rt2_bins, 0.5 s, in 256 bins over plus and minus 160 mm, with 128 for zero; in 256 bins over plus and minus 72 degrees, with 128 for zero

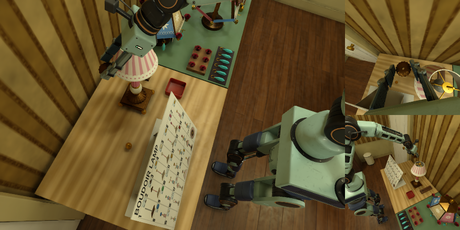R 699 35 401, 54 25 -80, 41 -91 0, 50. Base. Camera 457 373 929, 3 -43 -90, -95 -30 11

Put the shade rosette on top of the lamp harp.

0 110 48 164 128 128 126 170 128 128 128
